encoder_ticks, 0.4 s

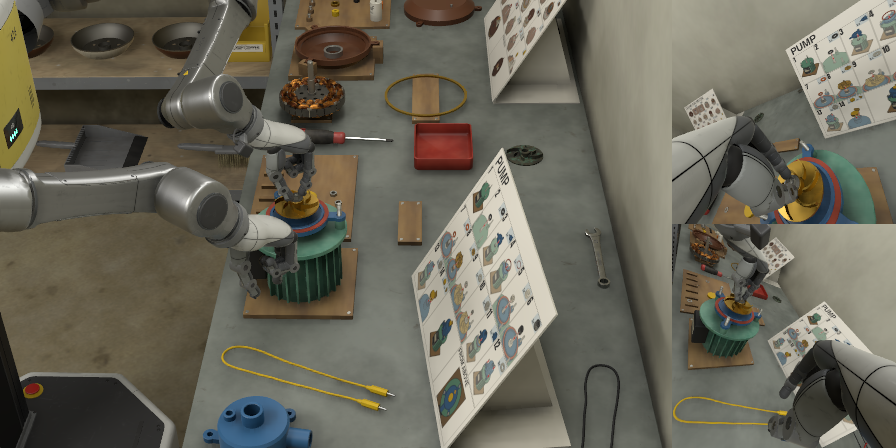R joints 94 91 -105 125 91 -30 7, 576 -327 225, 0 0 -100, 71 70 0, 13, tips 15 30 134, 16 71 135, 7 47 81, -11 43 72. L joints 95 25 -92 112 63 -100 138, 591 -48 195, 3 2 -100, -85 -52 -4, 0, tips 17 -39 134, 17 -64 136, 7 -47 80, -10 -44 71. Torso joints 723. Base. Camera 798 -1569 1246, -7 80 -59, 100 6 -4
3116,3085,855,3468,3087,1706,2125,13,15,30,134,16,71,135,7,47,81,-11,43,72,3126,2329,1002,3318,2763,913,3624,0,17,-39,134,17,-64,136,7,-47,80,-10,-44,71,723,0,0,2048

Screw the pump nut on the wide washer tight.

3116,3084,855,3466,3089,1706,2123,13,15,30,134,16,72,135,7,47,80,-11,43,72,3125,2328,1002,3315,2763,914,3622,0,21,-75,116,25,-25,115,7,-47,75,-10,-44,66,723,0,0,2048
